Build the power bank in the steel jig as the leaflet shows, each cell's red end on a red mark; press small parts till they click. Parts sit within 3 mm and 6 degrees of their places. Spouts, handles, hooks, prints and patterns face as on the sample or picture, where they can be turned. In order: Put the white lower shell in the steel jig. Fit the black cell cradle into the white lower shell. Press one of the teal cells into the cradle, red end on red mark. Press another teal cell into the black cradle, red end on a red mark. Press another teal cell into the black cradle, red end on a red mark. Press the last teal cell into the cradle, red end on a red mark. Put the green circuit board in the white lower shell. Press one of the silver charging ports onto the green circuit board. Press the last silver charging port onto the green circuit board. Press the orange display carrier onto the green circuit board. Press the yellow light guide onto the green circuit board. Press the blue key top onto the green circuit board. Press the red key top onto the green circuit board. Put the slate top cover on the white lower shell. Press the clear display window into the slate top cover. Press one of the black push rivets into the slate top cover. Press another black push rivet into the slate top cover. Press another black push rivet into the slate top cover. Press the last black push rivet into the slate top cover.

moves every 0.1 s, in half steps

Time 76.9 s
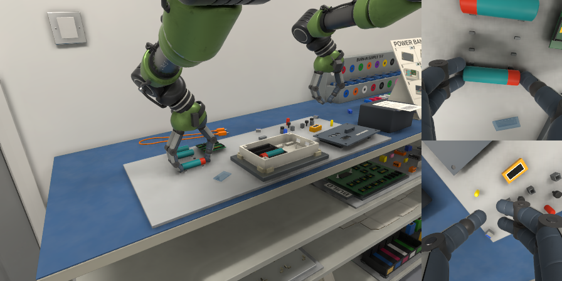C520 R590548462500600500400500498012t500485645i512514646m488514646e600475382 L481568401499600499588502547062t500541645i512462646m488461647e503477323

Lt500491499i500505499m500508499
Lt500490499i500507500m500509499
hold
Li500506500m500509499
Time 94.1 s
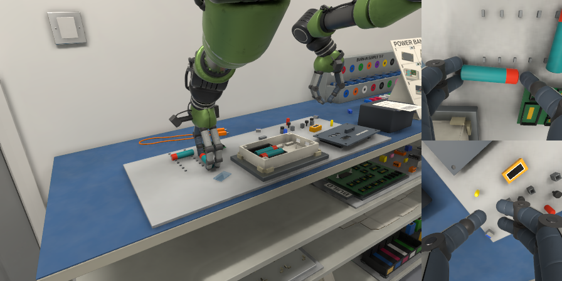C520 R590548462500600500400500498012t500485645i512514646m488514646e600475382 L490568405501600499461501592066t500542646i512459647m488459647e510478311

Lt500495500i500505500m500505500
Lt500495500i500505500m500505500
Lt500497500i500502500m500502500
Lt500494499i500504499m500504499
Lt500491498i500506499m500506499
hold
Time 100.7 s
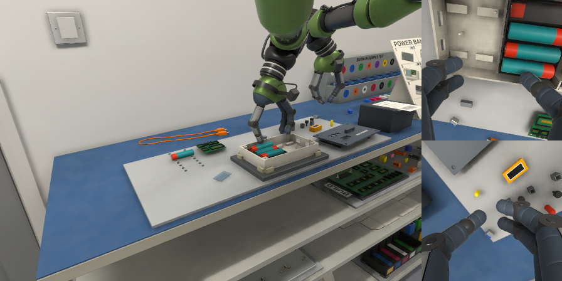C520 R590548462500600500400500498012t500485645i512514646m488514646e600475382 L535558413510599506412512453066t500542645i512459647m488459646e520472340

Lt500500501
hold
hold
hold
L499494494
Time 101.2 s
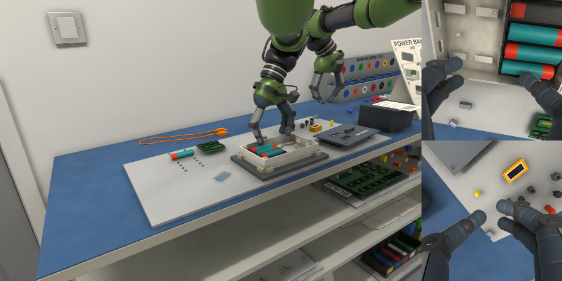C520 R590549462500600500400500498012t500485645i512514646m488514646e600475382 L535559413510599506412511454066t500542645i512459647m488459646e520472341

L497480493502498497500t500505501i500496500m500496500
L489472495502486497500
L478468497502470497500m500496500
L461476500501446496500t500501500
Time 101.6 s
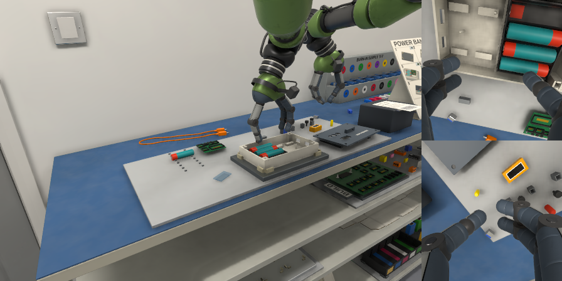C520 R590549462500600500400500498012t500485645i512514646m488514646e600475382 L534555413511599507415513448073t500546646i512456647m488456646e519473339

L447488499496424495500
L436496501495408494500
L430498502495400494500
L427498503495398494500
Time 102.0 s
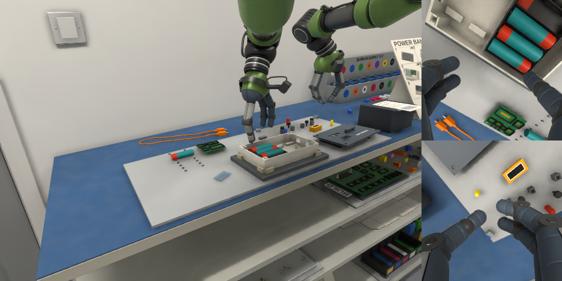C520 R590549462500600500400500498012t500485645i512514646m488514646e600475382 L526554413510599510442514420074t500546646i512455647m488455646e515473340

L426498502492398494500
L427498500492398494500
L427498500490398493500
L428500501492396494500
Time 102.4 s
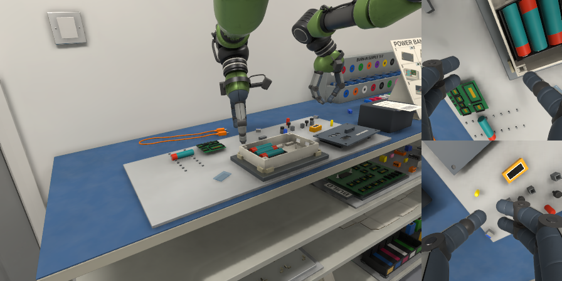C520 R590549462500600500400500498012t500485645i512514646m488514646e600475382 L513554414507599511504511401074t500546646i512455647m488455646e509472342

L427500503491396496500
L427500503491396496500
L427498503489396495500
L427498503489396495500
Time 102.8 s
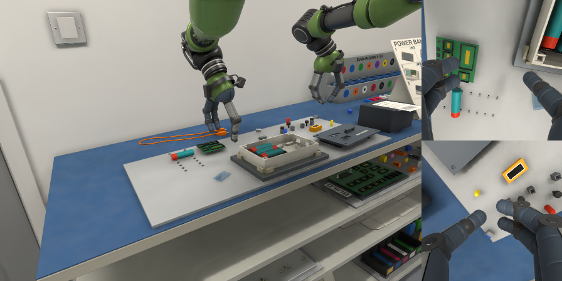C520 R590549462500600500400500498012t500485645i512514646m488514646e600475382 L501554415504600509559505419074t500546646i512455647m488455646e504472343

L428498501490396498500
L428498501488396499500
L428500501490396500500
L428508501491396499500
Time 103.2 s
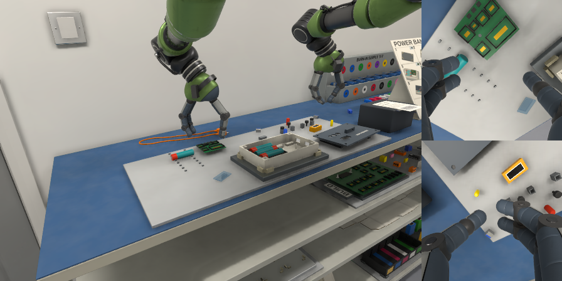C520 R590548462500600500400500498012t500485645i512514646m488514646e600475382 L489554416502600504594500466074t500546646i512455647m488455646e499472342

L428520501493398500500
L430532502494400501500
L436538501496406502500
L448532501498424503500
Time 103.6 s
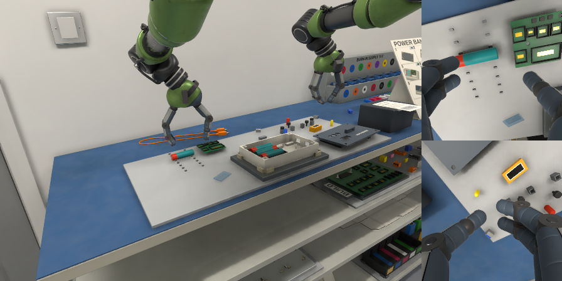C520 R590548462500600500400500498012t500485645i512514646m488514646e600475382 L479557416501600500599499516074t500546646i512455647m488455646e495472339

L464524499499446504500
L481512499500470503500
hold
hold
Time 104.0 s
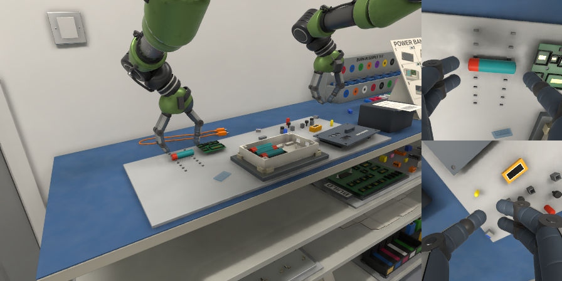C520 R590548462500600500400500498012t500485645i512514646m488514646e600475382 L473561417499600499589501545074t500546646i512455647m488455646e495472338

hold
L501506498
L501514498
L502524497
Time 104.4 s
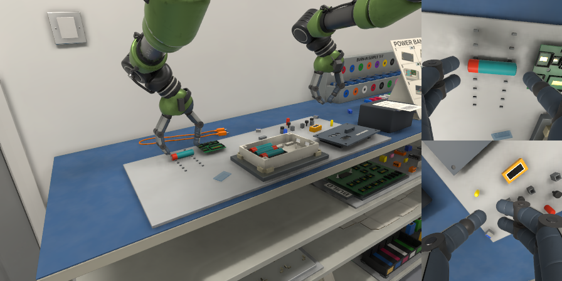C520 R590548462500600500400500498012t500485645i512514646m488514646e600475382 L473562416499600499589501546074t500546646i512455647m488455646e495472338

L502528497
L502528497
L501524498502498501500
hold
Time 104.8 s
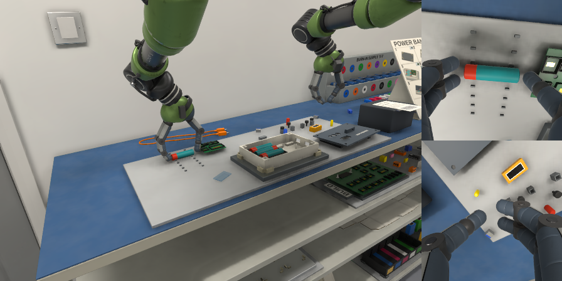C520 R590548462500600500400500498012t500485645i512514646m488514646e600475382 L473568416499600500589501546074t500546646i512455647m488455646e494471340

hold
L501500498500500500500
Lt500497499i500504500m500504500
Lt500490499i500505500m500505500
Li500505500m500505500
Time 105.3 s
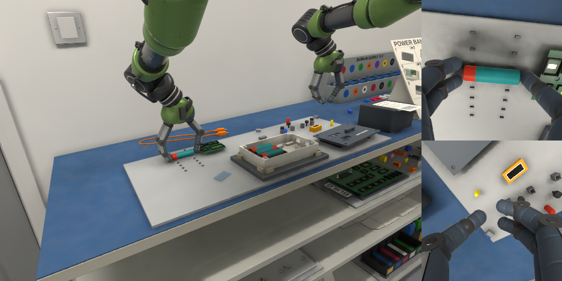C520 R590548462500600500400500498012t500485645i512514646m488514646e600475382 L473568416499600500589501546065t500541645i512458647m488459646e493471341

Lt500495500i500505500m500505500
Lt500500501i500505500m500501500
Lt500499500i500501500
Lt500495500i500501500m500502500
Lt500491499i500504500m500505500
Lt500490498i500506499m500507499
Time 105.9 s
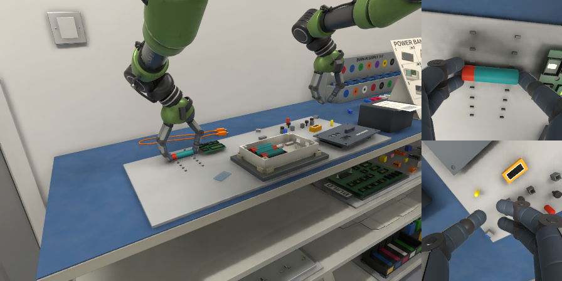C520 R590548462500600500400500498012t500485645i512514646m488514646e600475382 L473568416499600500589501546061t500538646i512460647m488460647e493471341

Li500507499
Lt500491498i500508499m500509499
Lt500491499
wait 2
L500484497
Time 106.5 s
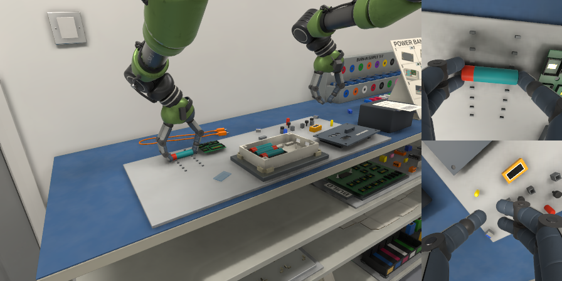C520 R590548462500600500400500498012t500485645i512514646m488514646e600475382 L473568416499600500589501546059t500537645i512461647m488460646e493471341

L500470497
L501450498
L504438498500504500500
L513436495502518501500
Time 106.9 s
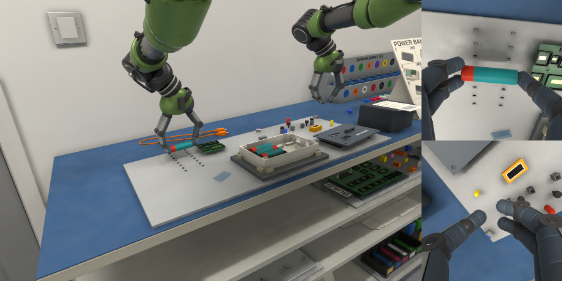C520 R590548462500600500400500498012t500485645i512514646m488514646e600475382 L473562416499600500589501546059t500537645i512461647m488460646e495472337

L525444488502538501500
L541462483503562502500
L553478476505582503500
L563490473508594503500
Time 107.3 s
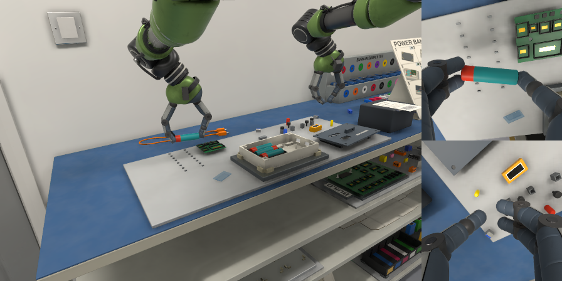C520 R590548462500600500400500498012t500485645i512514646m488514646e600475382 L480554414498600503599502512059t500537645i512461647m488460646e498474335

L567496471508600503500
L569496470508602506500
L568496469509602509500
L568496472509602509500
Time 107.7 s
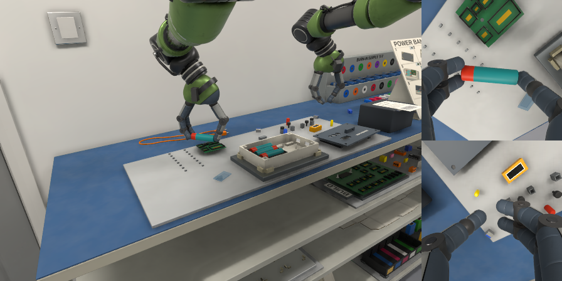C520 R590548462500600500400500498012t500485645i512514646m488514646e600475382 L491554409497599510590507456059t500537645i512461647m488460646e502475333

L567498471509602509500
L568498472508602510500
L568496469509602511500
L568496469508602513500
